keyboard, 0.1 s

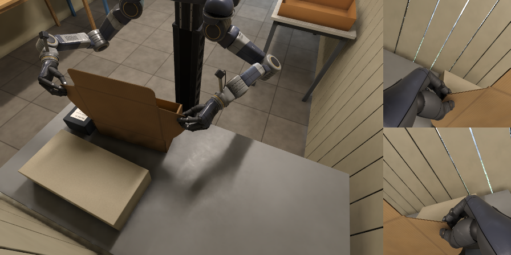R -478 601 608, 79 39 -47, -50 -3 -86, 0, tips 15 38 124, 21 50 125, 5 51 125, -13 51 122, -28 49 110. L -17 602 471, -92 39 3, 4 3 100, 0, tips 15 -39 124, 21 -51 126, 5 -52 124, -13 -51 123, -28 -49 109. Base. Camera 1642, 3 81 59, 100 -4 0

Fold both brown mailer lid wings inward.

R> d2 w3 e1 L> w3 q2
